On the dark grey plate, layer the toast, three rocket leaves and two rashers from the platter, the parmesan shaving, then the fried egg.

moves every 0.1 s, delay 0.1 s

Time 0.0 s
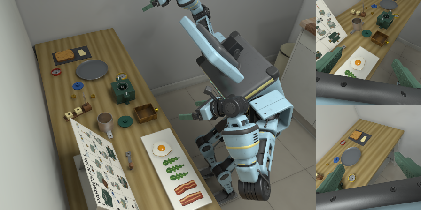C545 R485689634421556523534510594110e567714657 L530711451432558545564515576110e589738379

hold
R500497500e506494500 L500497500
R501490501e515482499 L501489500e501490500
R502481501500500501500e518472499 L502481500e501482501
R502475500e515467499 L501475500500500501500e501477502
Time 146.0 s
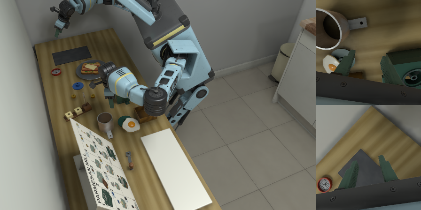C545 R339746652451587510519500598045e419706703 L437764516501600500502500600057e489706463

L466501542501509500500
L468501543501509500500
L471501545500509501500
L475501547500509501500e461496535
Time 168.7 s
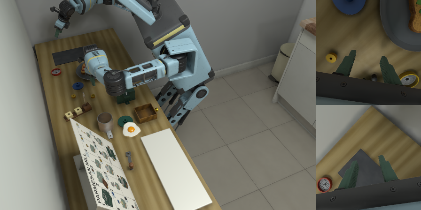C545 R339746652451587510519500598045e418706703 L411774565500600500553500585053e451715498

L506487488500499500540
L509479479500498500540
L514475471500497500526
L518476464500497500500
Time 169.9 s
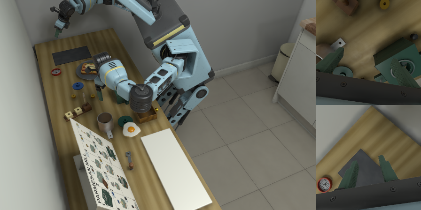C545 R339746652451587510519500598045e419706703 L434759523499600501542499591104e485709465

L530500459500496499500
L533502460500497499500
L534501460499497500500
L534502461499496500500
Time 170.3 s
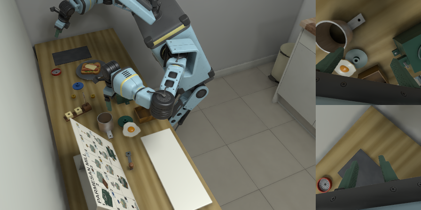C545 R339746652451587510519500598045e419705703 L447759505500600501537499593104e508710457

L533504463500496500500
L528511468
L522518473500498499500
L515525481
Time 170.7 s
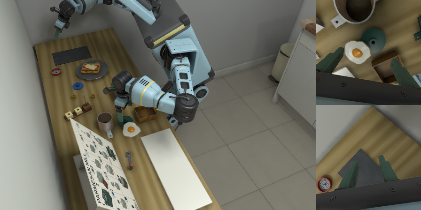C545 R339746652451587510519500598045e419705703 L462762488499600501533499594104e535713456

L509529487
L506525491
L504518494
L502509497
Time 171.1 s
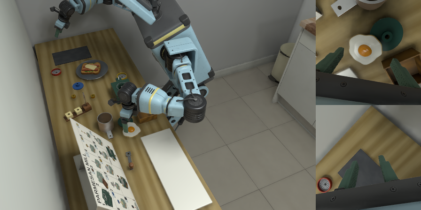C545 R339746652451587510519500598045e419705703 L466773483501600501532499595104e539714456

hold
hold
L500493499500507500500
L500488497499514500500
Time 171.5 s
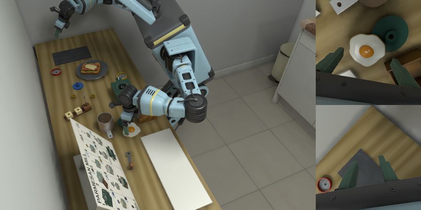C545 R339746652451587510519500598045e419705703 L467775482501600501533499594104e540714457

L500491497499523501500
L500497499500531500500
L500500499500534500500
L499501499500532500500
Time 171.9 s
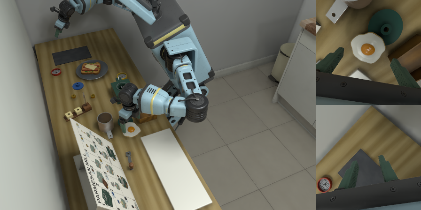C545 R339746652451587510519500598045e419705703 L467771481500600500561500579104e540714457

L500506499500527500500
L500511499500521500500
L500515499500514500500
L500516499500509500500
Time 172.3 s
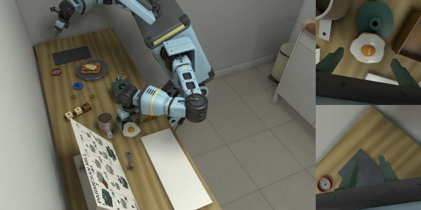C545 R339746652451587510519500598045e419705703 L467775481500600501589500546104e540714457

L500510500
hold
hold
hold
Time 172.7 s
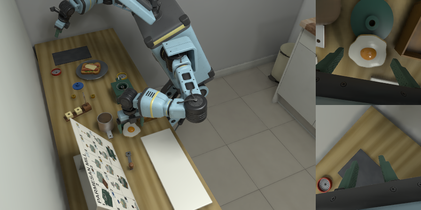C545 R339746652451587510519500598045e419705703 L467778480500600501591500541104e540714457

L499505499
L499509499
L500511500
L500510500
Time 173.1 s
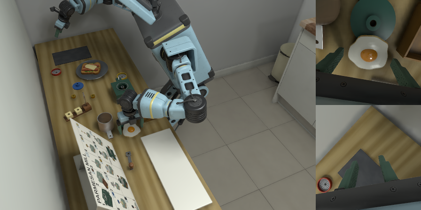C545 R339746652451587510519500598045e419705703 L467781480500600501591500541104e540715457

L499509500
L499507500
L500506500
hold
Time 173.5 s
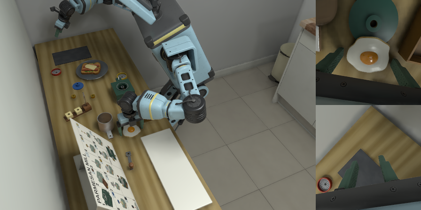C545 R339746653451587510519500598045e419705703 L467783480501600500591499541104e539715456

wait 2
L500503500
L500501500
L500500500500500500500
hold
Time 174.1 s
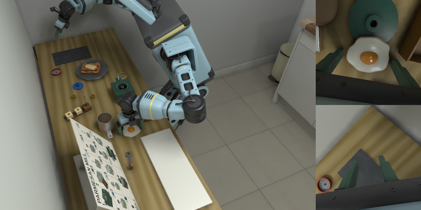C545 R339746652451587510519500598045e419705703 L467783480501600500591499541104e539715456

hold
L500500500501500500460
L500500500501500500460
L500501500500500500460
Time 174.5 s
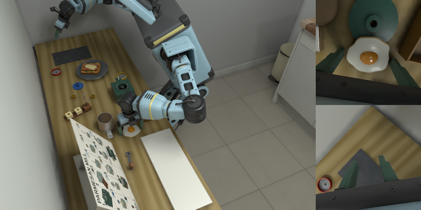C545 R339746652451587510519500598045e419705703 L466783480501600501591499541094e539715456

L500501500500500500469
hold
hold
hold
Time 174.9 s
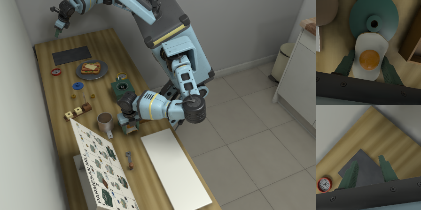C545 R339746652451587510519500598045e419705703 L466783480501600501591499541056e539715456

hold
hold
L501500496
L502500492
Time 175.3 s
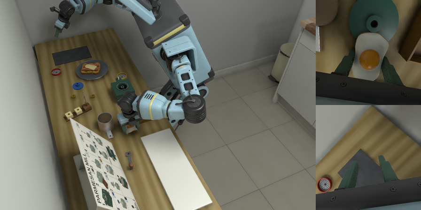C545 R339746652451587510519500598045e419705703 L466783480501600501591499541056e539715457

L501500488
L499500487
L496500487
L495500488
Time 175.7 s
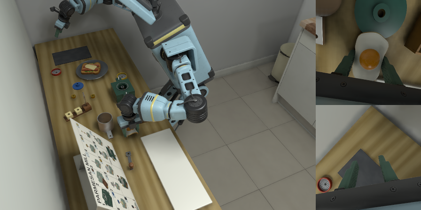C545 R339746652451587510519500598045e419705703 L466783474501600501591499542056e540715457

L495500488
L496500488
L496500489
L496500491
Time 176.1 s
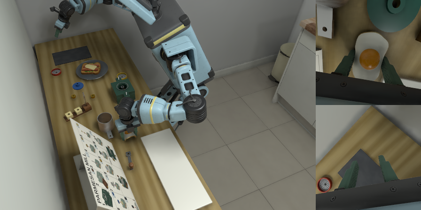C545 R339746652451587510519500598045e419705703 L465783470501600501591499542056e540715457

L497500494
hold
hold
hold
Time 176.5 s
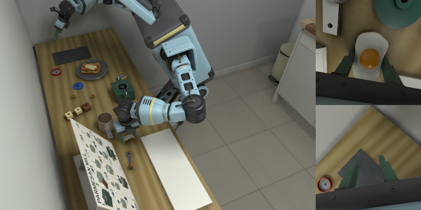C545 R339746652451587510519500598045e419705703 L464783468501600501591499541056e539715456

hold
L500500501500500500540
L500500501500500500540
L500500500500500500538
hold
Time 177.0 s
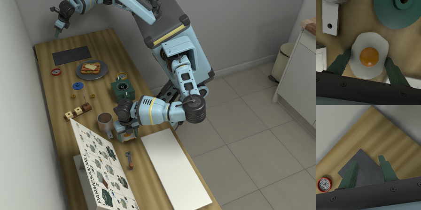C545 R339746652451587510519500598045e419705703 L464783468501600501591499541089e539715456

hold
hold
L500496500500499500500
L500491501500495500500
L500488502500489500500
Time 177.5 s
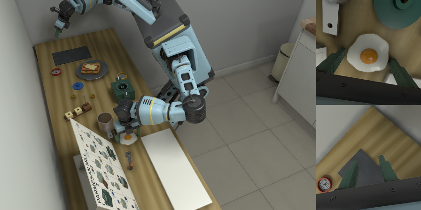C545 R339746652451587510519500598045e419705703 L464783468501600501591499542098e539715456

L499489502500482500500
L499492501500475500500
L499496500500470500500
L500500500500467500500
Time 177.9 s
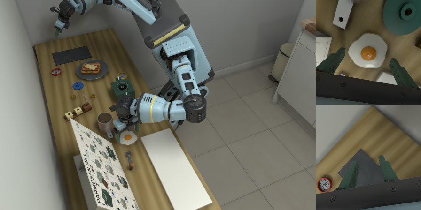C545 R339746652451587510519500598045e419705703 L463778469500600501573499568098e539714457

L500501500500467500500
L500500500500470500500
L500499500500475500500
L500500500500479500500
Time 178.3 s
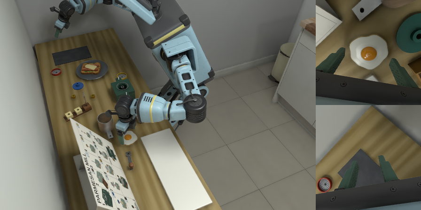C545 R339746652451587510519500598045e419705703 L463778469500600501539499592098e539714457

L500500500500481500500
L500500500500482500500
L500500500500482500500
L500500500500486500500
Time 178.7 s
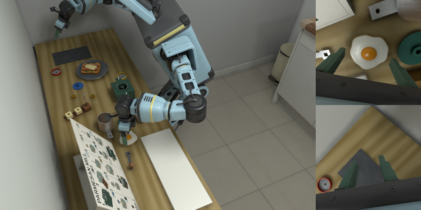C545 R339746652451587510519500598045e419705703 L463778469500600500507500600098e539714457

hold
hold
hold
L500505501
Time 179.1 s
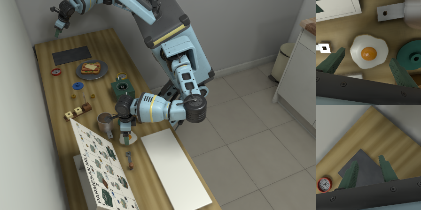C545 R339746652451587510519500598045e419705703 L463778469500600500497500600098e539714457

L500510502
L500512502
L499511501
L500510500
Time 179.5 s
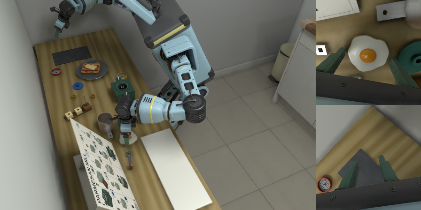C545 R339746652451587510519500598045e419705703 L463782469500600500498500600098e539715456

L500508500
L500505500
hold
hold
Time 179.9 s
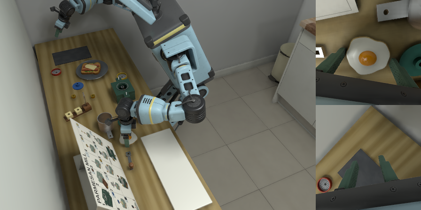C545 R339746653451587510519500598045e419705703 L463783469500600500498500600098e538715456

L500503499
L500501499
L500500500
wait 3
L500500499500500500460
L500500499500500500460
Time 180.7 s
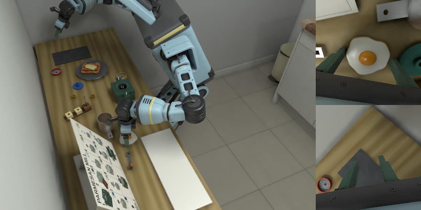C545 R339746652451587510519500598045e419705703 L463783469500600500498500600098e538715456

L500500500500500500460
L500500500500500500490
L500500500500500500490
L500500500500500500490
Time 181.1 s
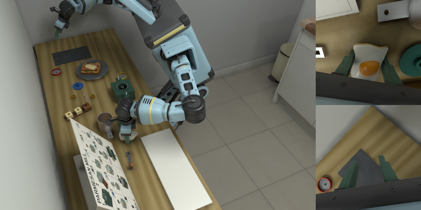C545 R339746652451587510519500598045e419705703 L463783469500600500498500600058e538715456

L500500500500500500490
hold
L500500500500500500496
hold
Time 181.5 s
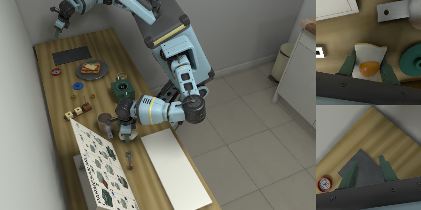C545 R339746652451587510519500598045e419705703 L463783469500600500498500600047e538715456

hold
hold
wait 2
L500498500
L500495500
